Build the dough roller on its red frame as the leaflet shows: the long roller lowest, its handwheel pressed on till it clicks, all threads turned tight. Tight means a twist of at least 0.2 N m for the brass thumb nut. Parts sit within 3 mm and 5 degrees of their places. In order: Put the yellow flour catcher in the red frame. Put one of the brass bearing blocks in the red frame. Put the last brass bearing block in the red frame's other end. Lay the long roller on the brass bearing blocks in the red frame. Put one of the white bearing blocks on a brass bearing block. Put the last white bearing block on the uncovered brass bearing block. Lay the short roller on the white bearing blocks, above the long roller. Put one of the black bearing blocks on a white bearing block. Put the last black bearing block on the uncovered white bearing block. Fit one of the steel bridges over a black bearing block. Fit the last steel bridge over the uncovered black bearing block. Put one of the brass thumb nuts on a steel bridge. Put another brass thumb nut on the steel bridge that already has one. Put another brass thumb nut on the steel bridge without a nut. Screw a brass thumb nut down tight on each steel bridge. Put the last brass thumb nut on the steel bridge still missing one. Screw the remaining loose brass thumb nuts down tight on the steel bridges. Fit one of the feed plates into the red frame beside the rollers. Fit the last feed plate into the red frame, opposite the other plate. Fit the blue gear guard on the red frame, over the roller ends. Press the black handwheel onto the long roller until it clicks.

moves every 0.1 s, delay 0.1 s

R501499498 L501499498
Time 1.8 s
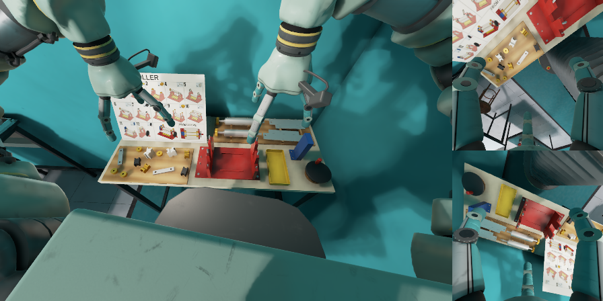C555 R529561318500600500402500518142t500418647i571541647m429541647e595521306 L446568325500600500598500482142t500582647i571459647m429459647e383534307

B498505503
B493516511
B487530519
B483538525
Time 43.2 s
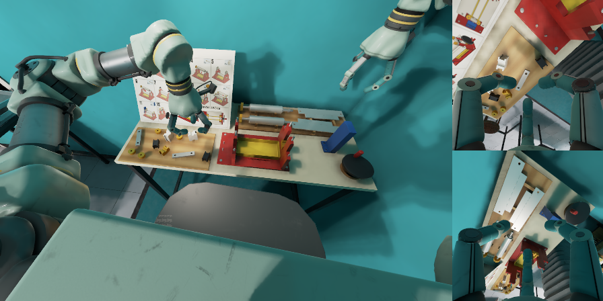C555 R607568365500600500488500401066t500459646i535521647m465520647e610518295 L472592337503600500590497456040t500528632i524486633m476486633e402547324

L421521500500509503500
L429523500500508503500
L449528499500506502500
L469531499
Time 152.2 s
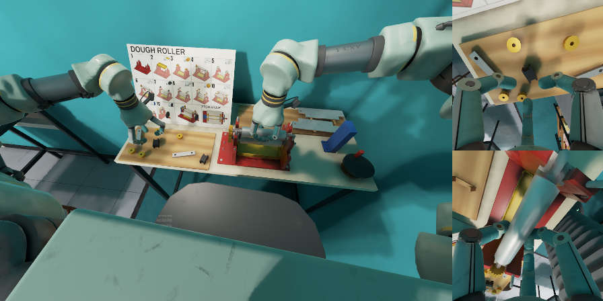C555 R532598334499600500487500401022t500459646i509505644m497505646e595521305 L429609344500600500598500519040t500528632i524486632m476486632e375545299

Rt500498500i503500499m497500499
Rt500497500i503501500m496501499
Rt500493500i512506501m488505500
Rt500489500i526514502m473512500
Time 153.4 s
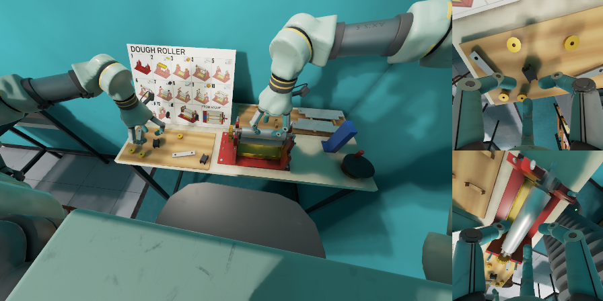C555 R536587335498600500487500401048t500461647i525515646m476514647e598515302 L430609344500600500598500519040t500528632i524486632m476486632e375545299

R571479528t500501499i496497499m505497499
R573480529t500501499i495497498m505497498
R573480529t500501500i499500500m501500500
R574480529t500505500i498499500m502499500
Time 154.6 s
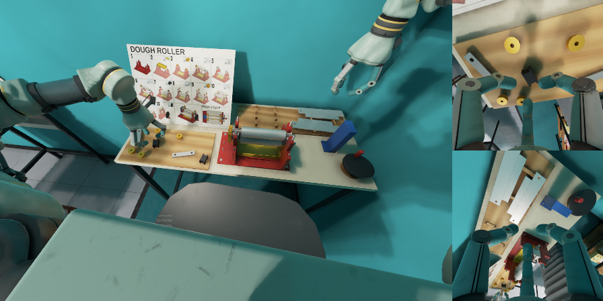C555 R599570362499600500487499401036t500474647i522513646m477513647e610512292 L429613344500600500598500518040t500528632i524486632m476486632e375547299

R518494506 L500519499t500496500i497502500m503502500
R510497502 L500510499t500495500i496503500m504502500
R505498500 Li496503500m504502500
Lt500497500i496503500m504502500
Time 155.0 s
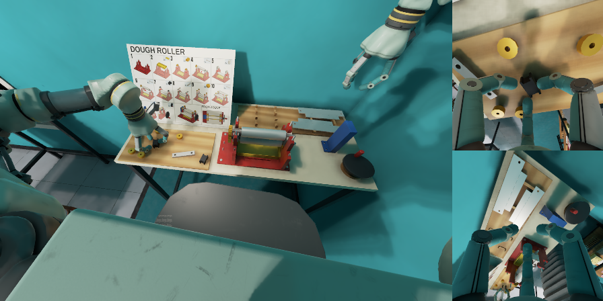C555 R607567365500600500488500401036t500474647i522513646m477513647e608512294 L429621344500600500598500517034t500524632i522487632m478487632e376549299

Lt500497500i496502500m504502500
Lt500502500i499500500m500501500
Lt500500499i498501498m502502498
hold
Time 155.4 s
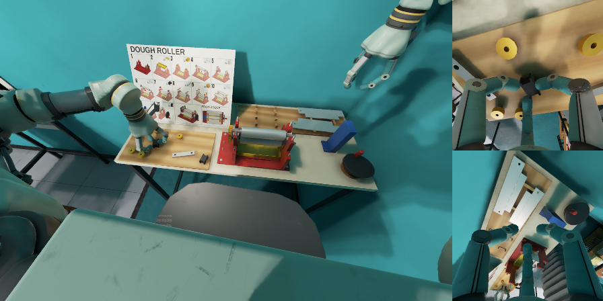C555 R607567365500600500488500401036t500474647i522513646m477513647e608513294 L429621344500600500598500517028t500523633i518489633m481488633e376550300

Lt500497499i498502499m503502499
Lm502501500
hold
hold
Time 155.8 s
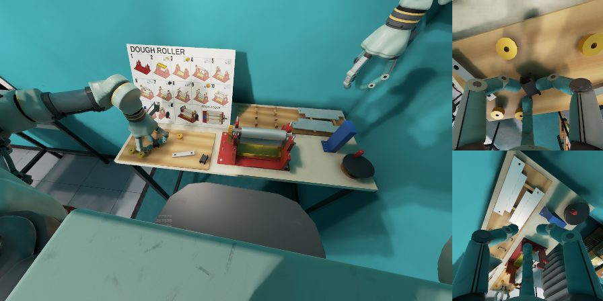C555 R607567366500600500488500401036t500474647i522513646m477513647e608513294 L429621344500600500598500517027t500523632i517490632m482489632e376550299

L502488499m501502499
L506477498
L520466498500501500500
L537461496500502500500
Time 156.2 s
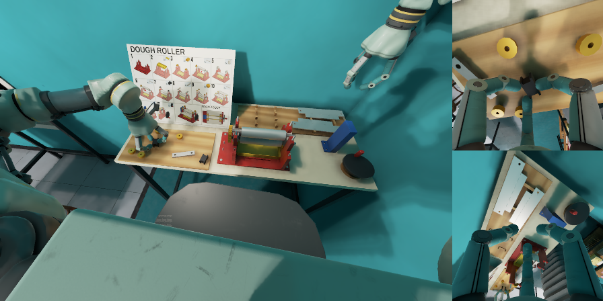C555 R607567365500600500488500401036t500474647i522513646m477513647e608513294 L429619344500600500598500517026t500523632i517490632m482489632e376549300

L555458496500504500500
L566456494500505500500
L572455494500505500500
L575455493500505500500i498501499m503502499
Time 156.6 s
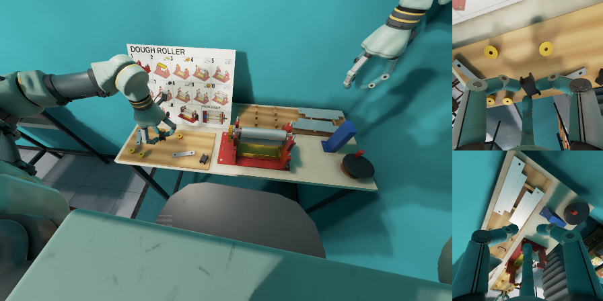C555 R607567366500600500488500401036t500474647i522513646m477513647e608513294 L443607343500600500599500514026t500522632i517490632m482489632e382544308

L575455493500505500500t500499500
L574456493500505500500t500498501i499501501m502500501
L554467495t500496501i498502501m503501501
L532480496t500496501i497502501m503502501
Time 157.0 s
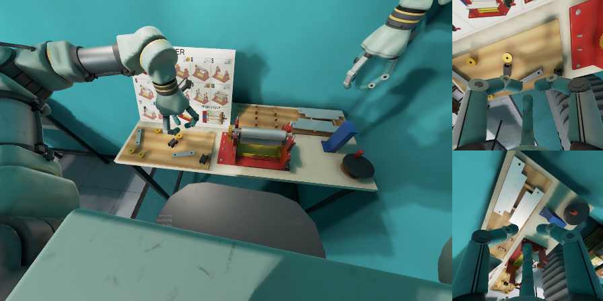C555 R607568365500600500488500401036t500474647i522513646m477513647e608512294 L466593341499600500600500509021t500520632i515491631m484491632e399537321

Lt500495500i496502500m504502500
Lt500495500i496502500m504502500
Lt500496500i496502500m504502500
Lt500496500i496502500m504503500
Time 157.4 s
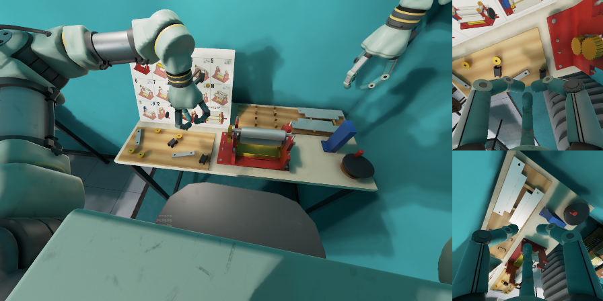C555 R607568365500600500488500401036t500474647i522513646m477513647e607512294 L474588341499600500600501507011t500514633i511494632m488493632e405534325

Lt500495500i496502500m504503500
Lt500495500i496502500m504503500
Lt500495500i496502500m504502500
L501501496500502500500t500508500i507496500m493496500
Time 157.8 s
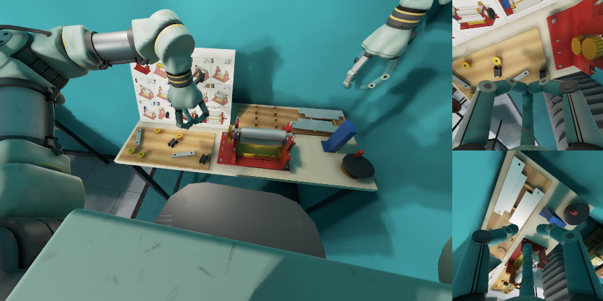C555 R607567365500600500488500401036t500474647i522513646m477513647e608512294 L474588341500600500600500507001t500509633i507496633m493496633e406534325

L503506489500508500500t500516499i514492499m486492499
L507513480500515500500t500519499i517491499m484491499
L511521469500525500500i512493500
L514529463500529500500
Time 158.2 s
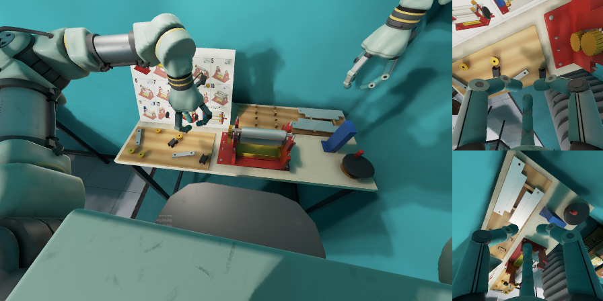C555 R607567365500600500488500401036t500474647i522513646m477513647e608512294 L475590338500600500600500501027t500523633i518490632m482490632e406535325

L514534464500529500500
L511536471500523500500m499499500
L507533481499515499500
L503528490
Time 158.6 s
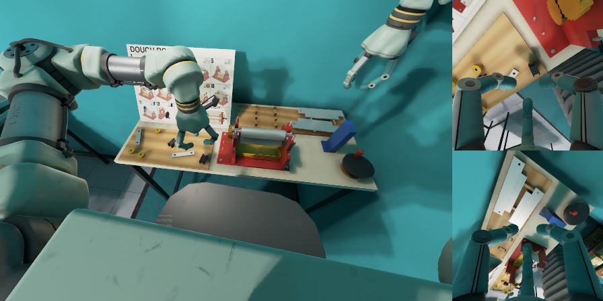C555 R607567365500600500488500401036t500474647i522513646m477513647e607512294 L479600328499600501596501472040t500528632i524486632m476486632e409540328

L500521496
L499513498500501500500
hold
L500502499
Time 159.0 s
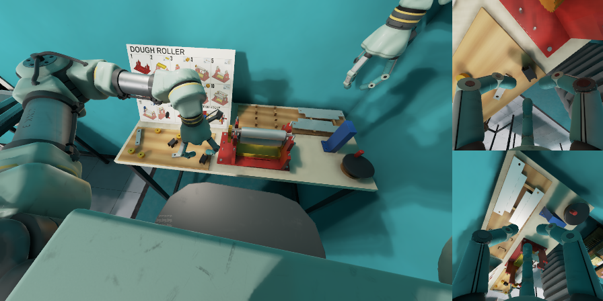C556 R607568365500600500488500401036t500474647i522513646m477513647e608512294 L480608326500600500594500465040t500528632i524486632m476486632e410545328

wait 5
L499499499
hold
L498499499
hold
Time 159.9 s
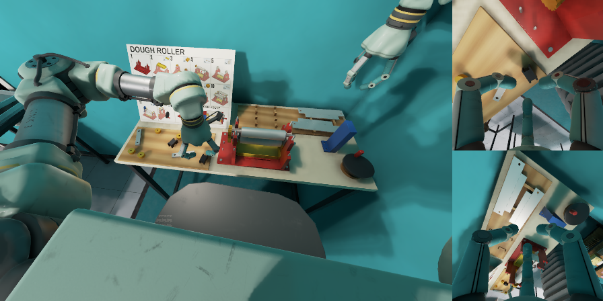C555 R607567365500600500488500401036t500474647i522513646m477513647e607512294 L480609326500600500594500465040t500528632i524486632m476486632e410545328

hold
hold
L499509498500499500500
L499519498500498500500
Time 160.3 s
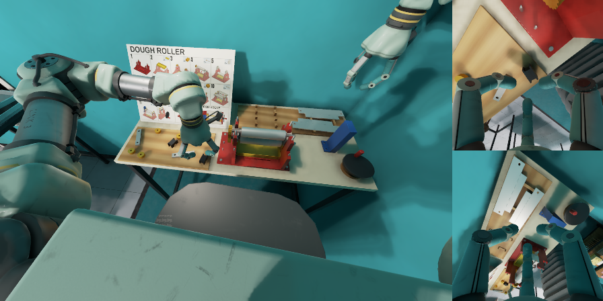C555 R607567365500600500488500401036t500474647i522513646m477513647e608512294 L479609326500600500594500465040t500528632i524486632m476486632e409545328

L499529498
L499531499
L499526499
L499519499
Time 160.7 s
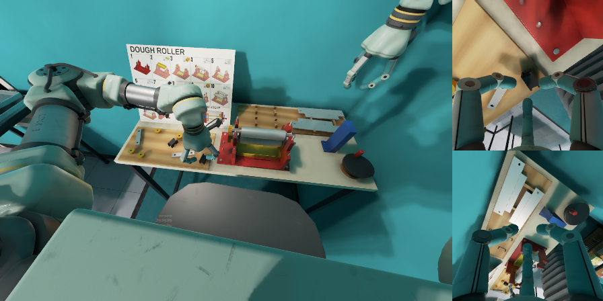C555 R607568365500600500488500401036t500474647i522513646m477513647e608512294 L479617326500600500594500467040t500528632i524486632m476486632e410550328

L500510499
hold
L500501499
Lt500495500i497502500m503502500
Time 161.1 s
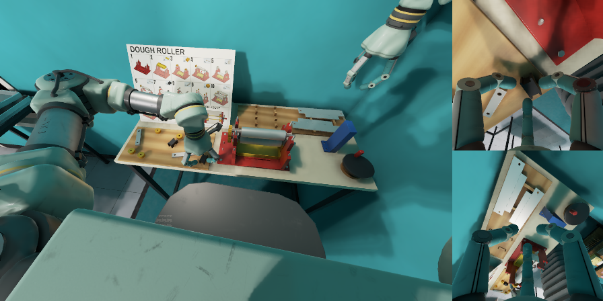C555 R607567365500600500488500401036t500474647i522513646m477513647e608512294 L479621326500600500594500467040t500528632i524486632m476486632e410553328

Lt500494500i496503500m504502500
Lm504502500
Lt500497500i496502500m504502500
Lt500498500i496502500m504503500
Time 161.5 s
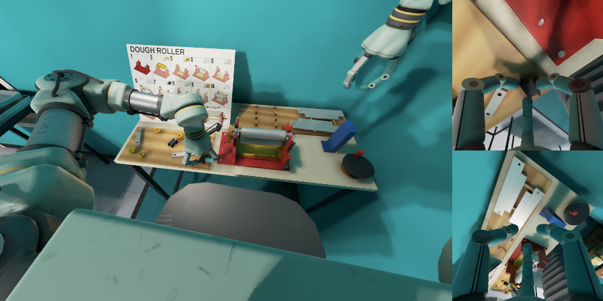C555 R607567365500600500488500401036t500474647i522513646m477513647e608512294 L479621326500600500594500467031t500523632i521488632m480488632e410553328

Lt500502500i496502500m500501500
Lt500501500i500501500m501501500
Lt500499499i499501499m503502498
Li499501498
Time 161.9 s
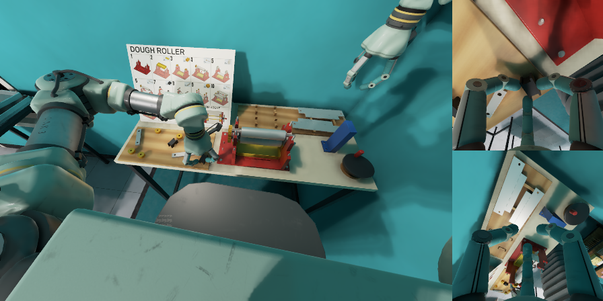C555 R607567365500600500488500401036t500474647i522513646m477513647e608512294 L479621326500600500594500467028t500524633i518490633m481489633e410553328

Lt500497499i498501499
hold
Lm501502500
hold
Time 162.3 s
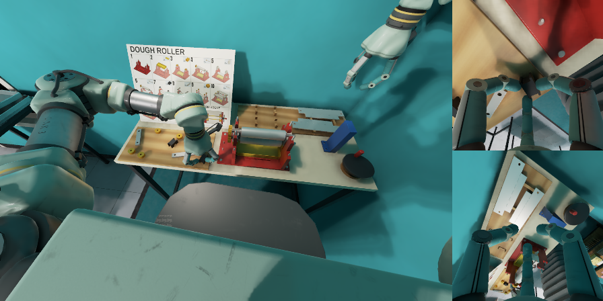C555 R607568365500600500488500401036t500474647i522513646m477513647e608512294 L479621326500600500594500467026t500523632i517490632m483489632e410553328

hold
L501488498
L503476497
L512462492501499500500
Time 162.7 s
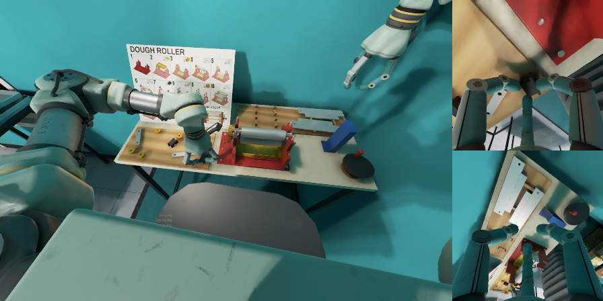C555 R607568365500600500488500401036t500474647i522513646m477513647e608512294 L479620326500600500594500467026t500523632i517490632m482489633e410553328

L522454486500497500500
L534446479500496500500
L543442475500494500500i500502500
L553442477500494501500
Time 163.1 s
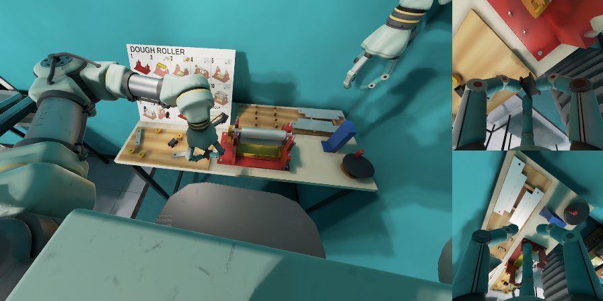C555 R607567365500600500488500401036t500474647i522513646m477513647e608512294 L486606322500600500595500469026t500523632i517490632m482489633e415546331

L560446483500493501500
L569456495500493501500
L574468506500493500500
L578480517500493500500
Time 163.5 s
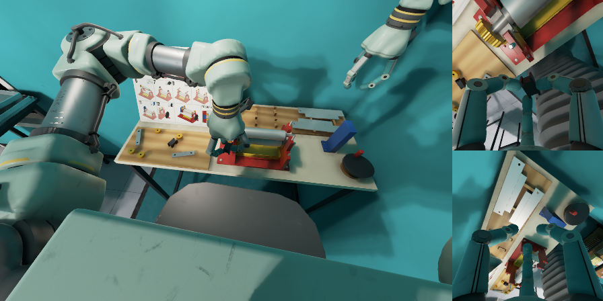C555 R607568365500600500488500401036t500474647i522513646m477513647e607512294 L505590318499600501597501477026t500523633i517491632m482489633e435535336

L579488524501494500500e573492498
L579493528501494500500e573497494
L578495529501494499500
L574495529501494499500
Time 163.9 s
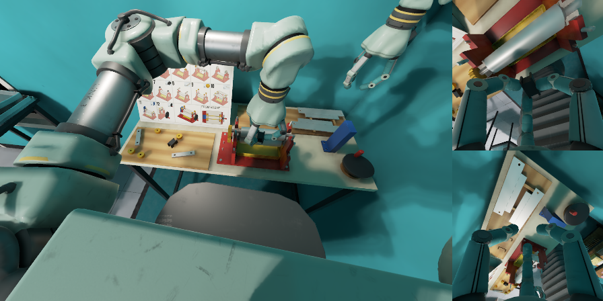C556 R607568365500600500488500401036t500474647i522513646m477513647e607512294 L530586325498600500599502483026t500523633i517491632m482489633e459531335

L567496527501495499500
L554500522502496499500
L540504517502497499500
L524508510
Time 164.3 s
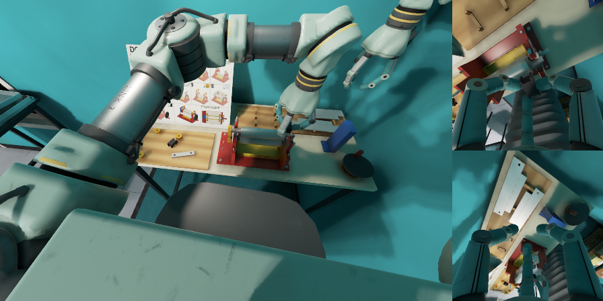C555 R607568365500600500488500401036t500474647i522513646m477513647e607512294 L550586333498600500599502489026t500523633i517491632m482489633e479529330

L511509506
L503507502
hold
hold
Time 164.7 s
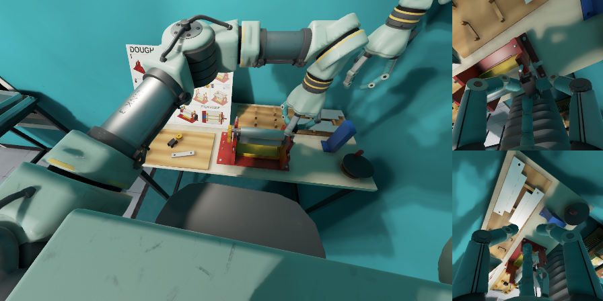C556 R607568365500600500488500401036t500474647i522513646m477513647e607512294 L555589335499600501600501490026t500523633i517491632m482489633e485531328

hold
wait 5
L497498499
hold
hold
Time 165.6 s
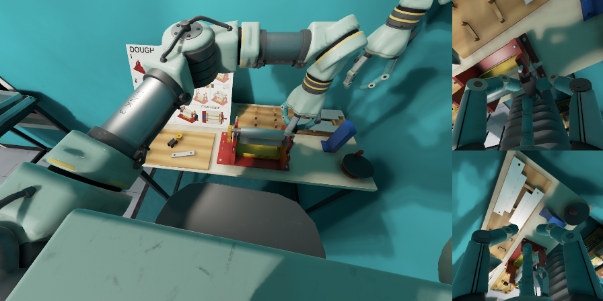C555 R607568365500600500488500401036t500474647i522513646m477513647e607512294 L555589335499600502599501490026t500523633i517491632m482489633e485531328

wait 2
L498500499500499500500
L498502498500498500500
L498504498500497501500
L498505497500497501500
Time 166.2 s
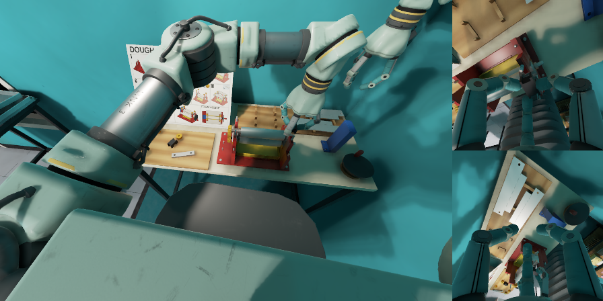C555 R607568365500600500488500401036t500474647i522513646m477513647e607512294 L555589335499600501600501491026t500523633i517491632m482489633e485532329

L498506498
L499506498
L499506498
L499505498
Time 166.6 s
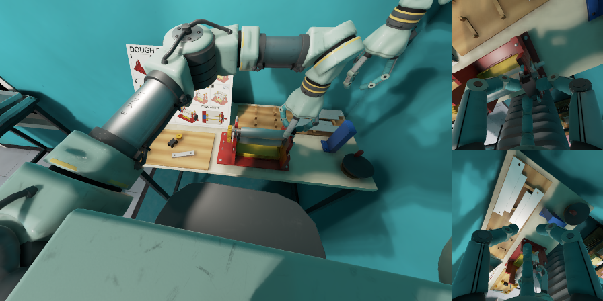C555 R607568365500600500488500401036t500474647i522513646m477513647e607512294 L554591335498600501600502493026t500523633i517491632m482489633e485533329

L499505498
L499505499
L499506499
L499506499
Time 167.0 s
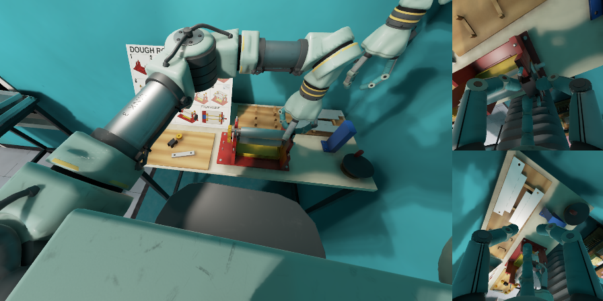C555 R607568365500600500488500401036t500474647i522513646m477513647e607512294 L555593334498600501600502493026t500523633i517491632m482489633e485534329

L499504499
L499502499
hold
hold
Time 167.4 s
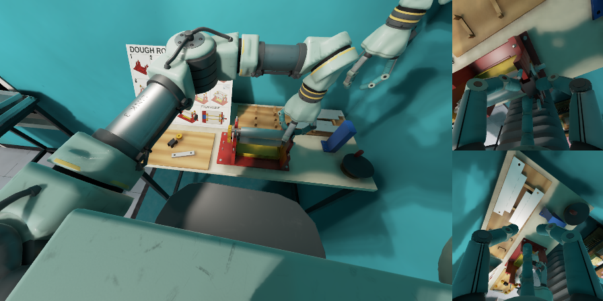C555 R607568365500600500488500401036t500474647i522513646m477513647e607512294 L555595334498600501600502494026t500523633i517491632m482489633e485535329

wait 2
Lt500499500i500501500m500501500
Lt500500501i500501500m501500500
Lt500502500i501499500m499499500
Lt500503499i503498500m497498500
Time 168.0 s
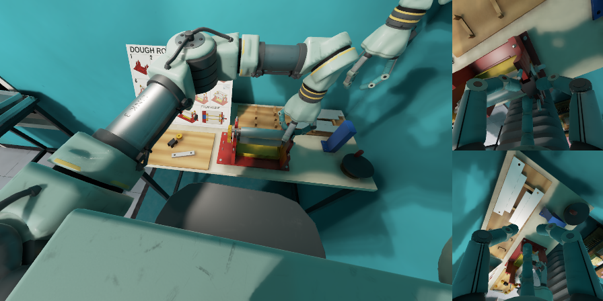C555 R607568365500600500488500401036t500474647i522513646m477513647e607512294 L555595335498600501600502494026t500523633i517490632m482489633e486535329

Lt500504499i504498500m496498500
Li504498501m496498500
Lt500501500i504498501
L498497499i503498501m498499500
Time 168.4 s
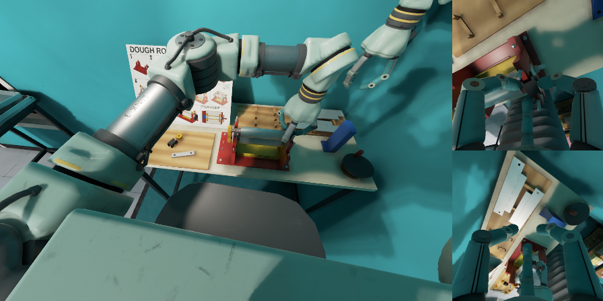C555 R607568365500600500488500401036t500474647i522513646m477513647e607512294 L555595334498600501600502493034t500527632i520489631m479487633e485535329

L498487499
L496476499t500501500i502499500m498500500
L484469501500502500500
L468469502500504500500i501499500m499500500
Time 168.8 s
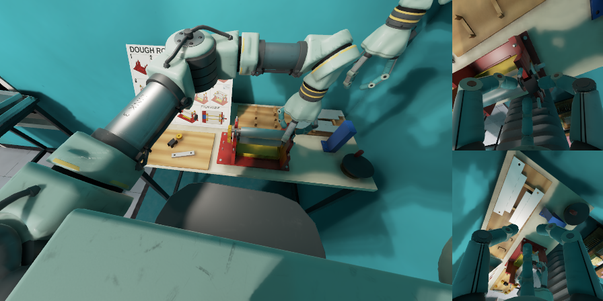C556 R607568365500600500488500401036t500474647i522513646m477513647e607512294 L554593334498600501600502493038t500528632i523487632m477486633e485534329

L447477505499507499500e449488515
L430484506499509499500e433494518
L419491508499510499500e422499517
L414494508499511500500e418499512
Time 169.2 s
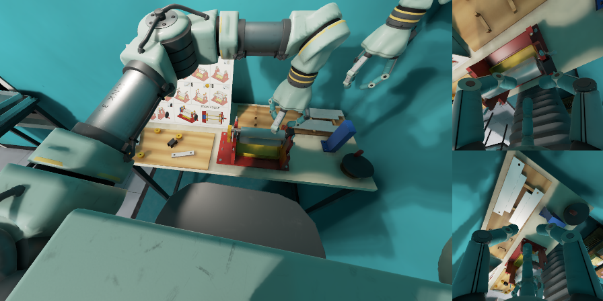C555 R607567365500600500488500401036t500474647i522513646m477513647e607512294 L542585336499600501599502488040t500528632i524486632m476486633e472528333

L414496507499511500500
L414498507499511501500
L414502507500511500500
L414506507500511500500
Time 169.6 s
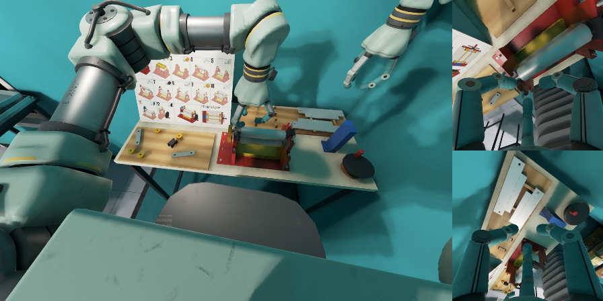C556 R607567365500600500488500401036t500474647i522513646m477513647e607512294 L516584339499600501597501476040t500528632i524486632m476486633e446528335

L414511507499512500500
L415516507499512500500
L417520507499512500500
L418523507500511500500
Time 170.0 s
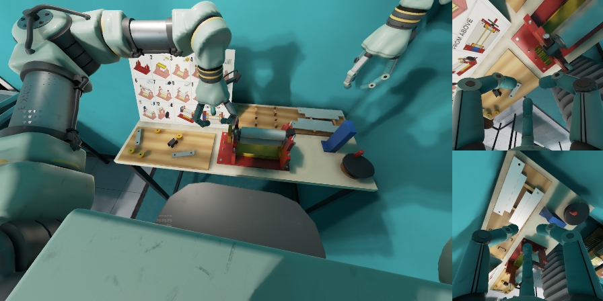C556 R607567365500600500488500401036t500474647i522513646m477513647e607512294 L490586341500600501593500464040t500528632i524486632m476486633e420529331

L418524507500511500500
L419524507500511500500
L424526506499510501500
L434528505500509501500
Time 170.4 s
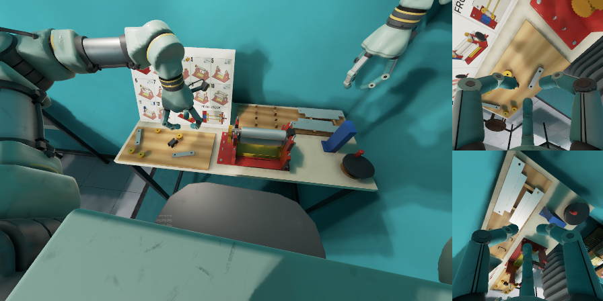C556 R607567365500600500488500401036t500474647i522513646m477513647e608512294 L464594344501600500588500453040t500528632i524486632m476486633e398533320

L453531503500507501500
L472531501500504500500
L488526500
L496519500
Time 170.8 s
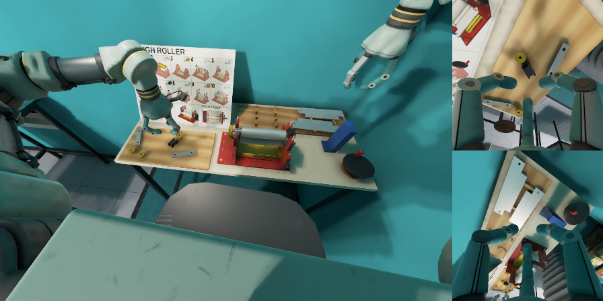C555 R607567365500600500488500401036t500474647i522513646m477513647e608512294 L447603346500600500584500445040t500528632i524486632m476486633e386538311

hold
L500504499
hold
hold
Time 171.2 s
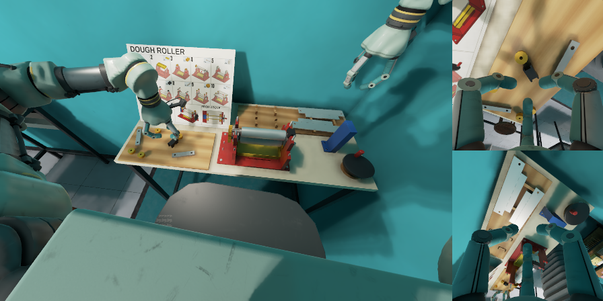C556 R607567365500600500488500401036t500474647i522513646m477513647e608512294 L446609346500600500584500445040t500528632i524486632m476486633e385541311

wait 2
L501499499
L502499499
hold
L502498499
hold
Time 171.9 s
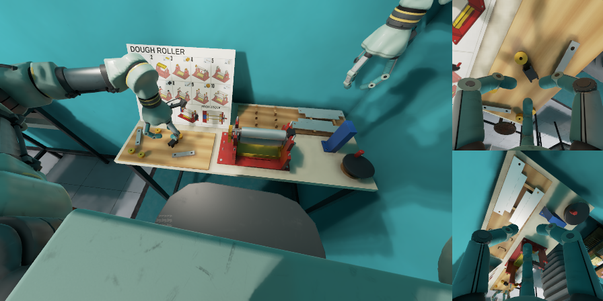C555 R607567365500600500488500401036t500474647i522513646m477513647e608512294 L446609346500600500584500445040t500528632i524486632m476486633e385541311

hold
hold
L500509498500499500500
L500519497500498500500
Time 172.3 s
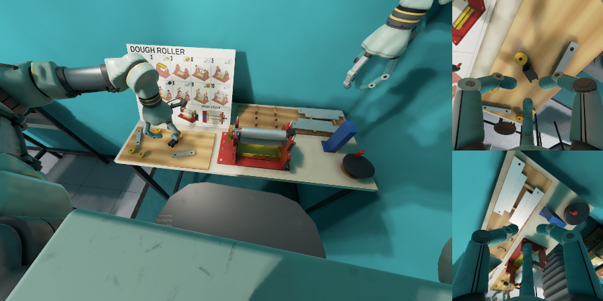C555 R607567365500600500488500401036t500474647i522513646m477513647e608512294 L446609346500600500584500445040t500528632i524486632m476486633e385541311

L500529497
L500531497
L501526498
L500519499
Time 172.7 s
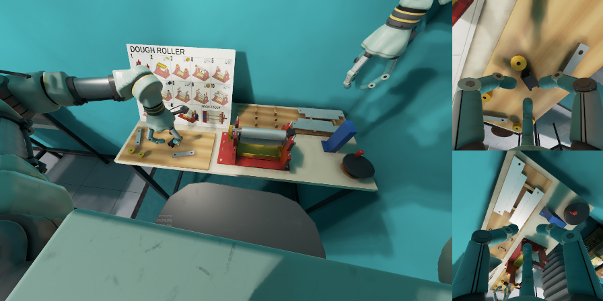C555 R607567365500600500488500401036t500474647i522513646m477513647e608512294 L446617345500600500585500447040t500528632i524486632m476486633e386545311

L501510499
L500504499
hold
L500499499t500495500i497502500m504502499
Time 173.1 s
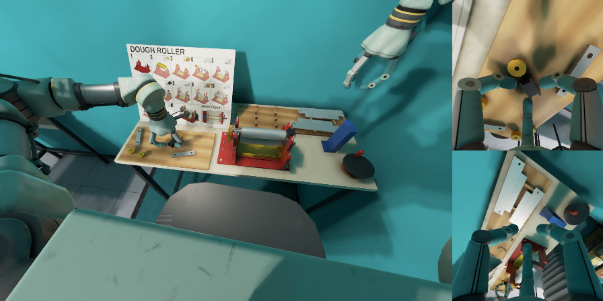C555 R607567365500600500488500401036t500474647i522513646m477513647e608512294 L447621345500600500585500447040t500528632i524486632m476486633e386547312

Lt500494500i496502500m505503499
Li496502500m505502500
Lt500497500i496502500m504502500
Lt500497500i496503500m504502500
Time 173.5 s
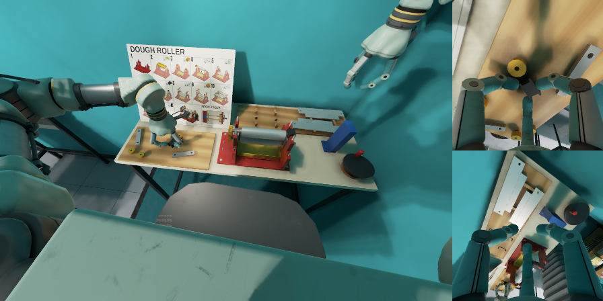C555 R607567365500600500488500401036t500474647i522513646m477513647e608512294 L447621345500600500585500447030t500523632i520488632m481488632e386547312

Lt500502500i496503500m500501500
Lt500500499i499501499m501501499
Lm502502498
Lt500497499i500501499m503502499
